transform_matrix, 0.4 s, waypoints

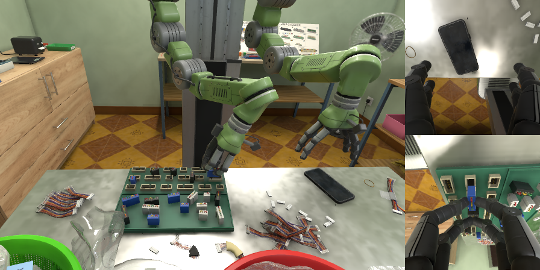R 475 -38 65, -1 -42 -91, 100 -2 0, 5, tips 18 -11 146, 18 10 145, -18 5 145, -18 -4 145. L 467 303 116, 0 0 -100, 0 -100 0, 126, tips 18 74 147, 18 -74 147, -18 -74 147, -18 74 147. Base. Camera 998 -104 490, -85 6 -51, 5 100 4
right matrix: 0.014 1.000 -0.011 0.475 0.908 -0.017 -0.419 -0.038 -0.419 -0.004 -0.908 0.065; gripper: 0.005; thumb: 0.018 -0.011 0.146; index: 0.018 0.010 0.145; middle: -0.018 0.005 0.145; ring: -0.018 -0.004 0.145
left matrix: 1.000 0.000 -0.002 0.467 0.000 -1.000 0.000 0.303 -0.002 0.000 -1.000 0.116; gripper: 0.126; thumb: 0.018 0.074 0.147; index: 0.018 -0.074 0.147; middle: -0.018 -0.074 0.147; ring: -0.018 0.074 0.147
base: 0.000 0.000 0.000

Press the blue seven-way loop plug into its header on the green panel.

right matrix: 0.013 1.000 -0.004 0.475 0.913 -0.014 -0.408 -0.030 -0.408 0.002 -0.913 0.062; gripper: 0.000; thumb: 0.018 0.015 0.130; index: 0.018 -0.027 0.121; middle: -0.018 -0.030 0.119; ring: -0.018 0.030 0.119
left matrix: 1.000 0.000 -0.003 0.467 0.000 -1.000 0.000 0.302 -0.003 0.000 -1.000 0.117
